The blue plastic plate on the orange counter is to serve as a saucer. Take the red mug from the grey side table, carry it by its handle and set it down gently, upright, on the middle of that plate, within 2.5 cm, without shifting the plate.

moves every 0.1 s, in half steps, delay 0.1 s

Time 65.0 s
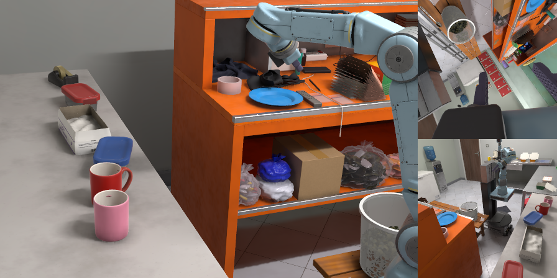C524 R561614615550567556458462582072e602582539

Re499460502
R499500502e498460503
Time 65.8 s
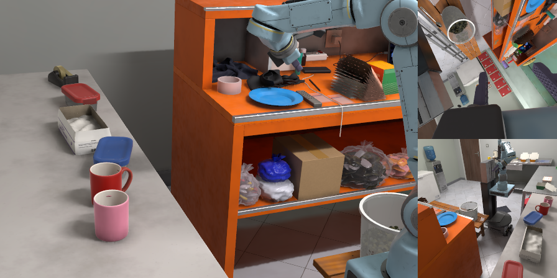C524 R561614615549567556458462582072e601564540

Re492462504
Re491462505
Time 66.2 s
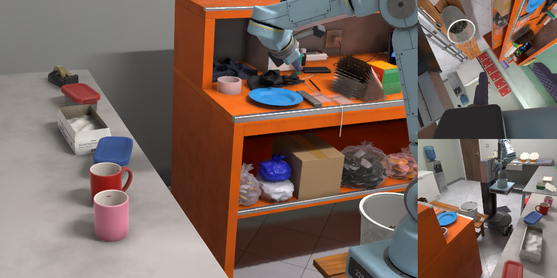C524 R561614615549567556458462582072e599556541

Re488464509
Re489468507
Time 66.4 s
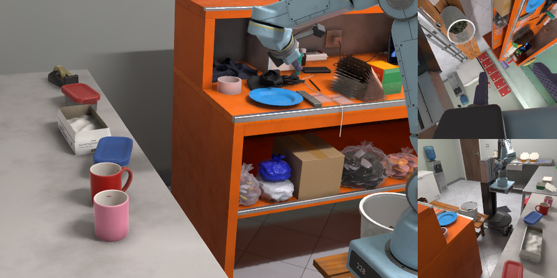C524 R561614615549567556458462582072e598551542

Re492474507
R500498500e493478505
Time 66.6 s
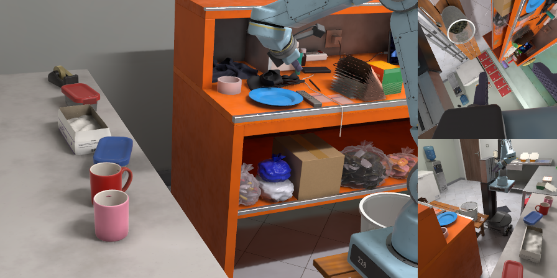C524 R561614615550567556458462582072e597548543

Re493482505
hold
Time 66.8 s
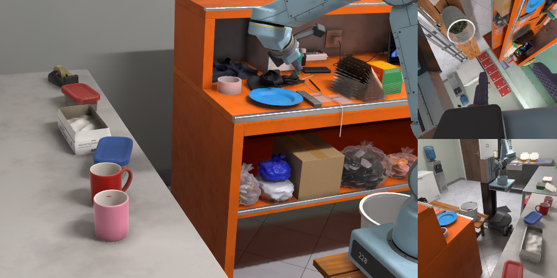C524 R561614615549567556458462582072e596545543

Re498490503
R500498500
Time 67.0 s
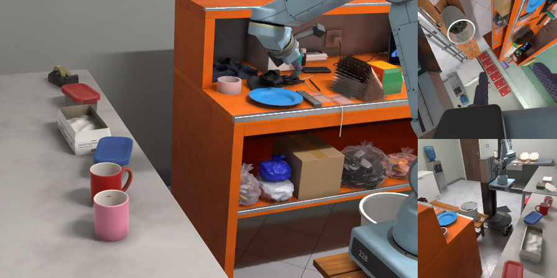C524 R561614615550567556458462582072e595544544

hold
hold
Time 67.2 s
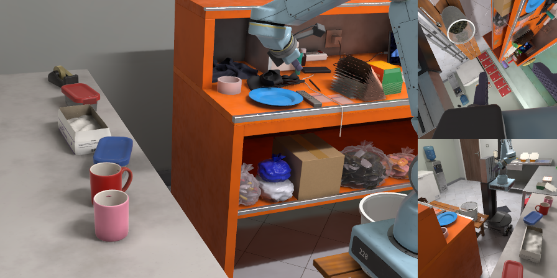C524 R561614615549567556458462582072e595543544

hold
hold
R485502496496498505500
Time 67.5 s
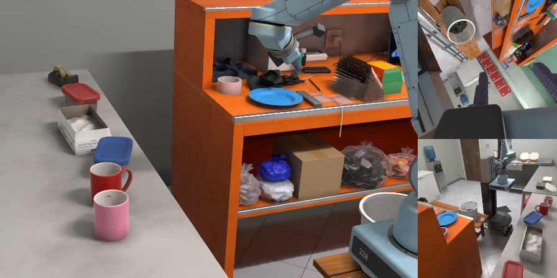C524 R561614615549567556458462582072e595543544

R466506491490496510500
R440516483481494518500
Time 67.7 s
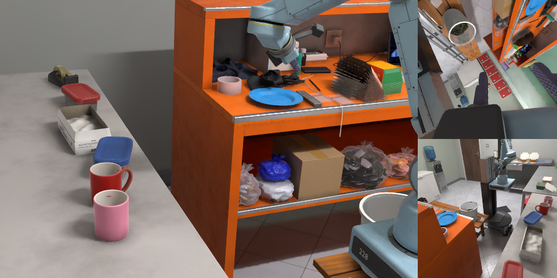C524 R558614615547569555458463583072e595543544

R414526476473492527496
R394536470465488539500
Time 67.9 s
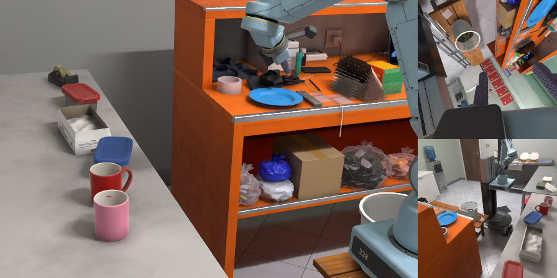C524 R551616613540577550459467585072e594544545

R385546469460486545495
R383554467456486550500
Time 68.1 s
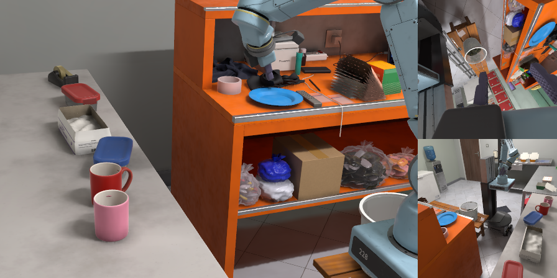C524 R539621609525588540459473587067e591545548

R386560467457488552500e488520557
R389566467455488554500
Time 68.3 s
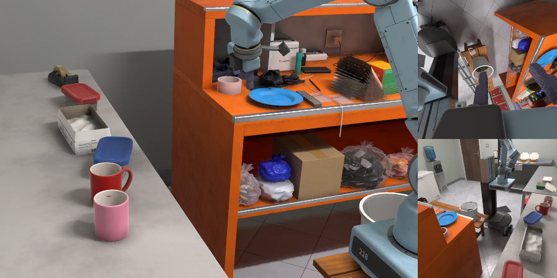C524 R526627605507597525459480589067e589548552

R392570469455486554496
R395576469458486551500
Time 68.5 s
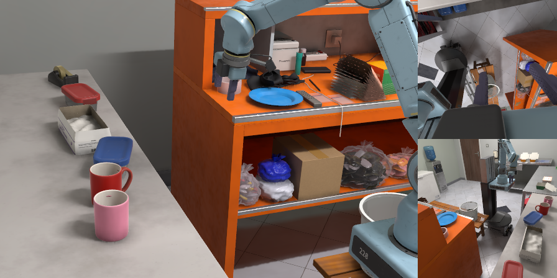C524 R514635602486599508458487590065e587550560

R399578470460488548500
R401582471466490544500
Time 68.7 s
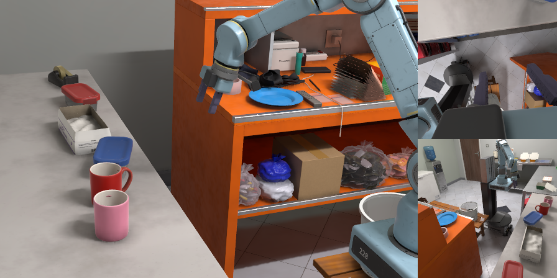C524 R505641599473596496456491589063e585556569

R403588472469492539500
R407590473474492533500
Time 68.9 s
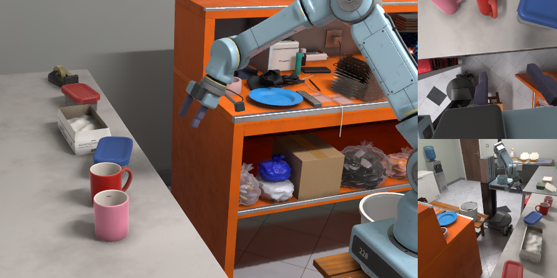C524 R494650596458589482453496588063e583564580

R412592477479494527497
R425586479486496517500
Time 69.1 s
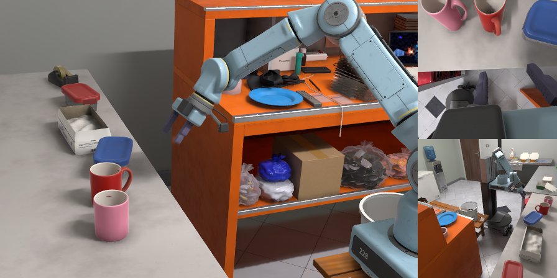C524 R481662592447579470450499587063e578576590

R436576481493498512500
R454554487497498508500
